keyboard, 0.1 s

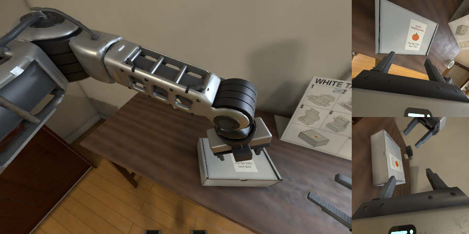R 352 313 66, -62 14 77, 0 -98 17, 80. L 172 302 154, 43 90 9, 90 -43 -2, 79. Base. Head 0 46. Camera 495, 0 72 70, 100 0 0

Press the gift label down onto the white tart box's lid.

L> a1 r1
